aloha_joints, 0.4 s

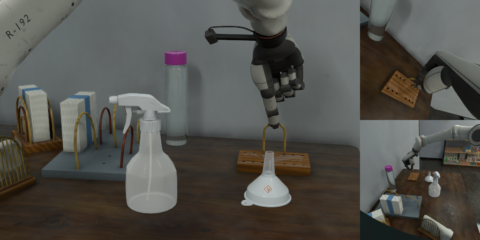R joints 4 49 58 -2 46 -50, 874 -29 102, 1 -21 -98, 91 40 -7, 0, tips 22 56 176, 23 77 178, 9 64 89, -14 61 79, -31 60 72. Torso joints 419. Camera -115 -462 400, 79 55 -27, 57 -82 -1
[0.070, 0.854, 1.007, -0.031, 0.808, -0.867, 0.00, 0.022, 0.056, 0.176, 0.023, 0.077, 0.178, 0.009, 0.064, 0.089, -0.014, 0.061, 0.079, -0.031, 0.060, 0.072, 0.419]

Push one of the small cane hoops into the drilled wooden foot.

[0.073, 0.847, 1.025, -0.006, 0.792, -0.886, 0.00, 0.024, 0.066, 0.173, 0.025, 0.066, 0.175, 0.009, 0.063, 0.089, -0.015, 0.061, 0.079, -0.030, 0.059, 0.073, 0.419]
